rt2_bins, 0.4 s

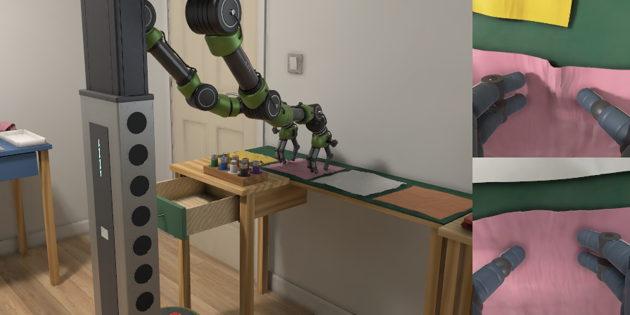R 719 -84 803, -2 0 -100, -100 3 2, 49, tips 0 -34 146, 12 32 147, -12 33 147. L 721 99 806, -1 0 -100, 100 3 -1, 48, tips 0 34 145, 12 -32 146, -12 -31 147. Base. Camera -813 -1392 1337, 62 75 -24, 77 -64 0

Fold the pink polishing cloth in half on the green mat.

0 128 128 125 128 128 128 153 128 128 128 128 128 128 128 127 128 128 128 124 128 128 128 154 128 128 128 128 128 128 128 128 128 128 128 128
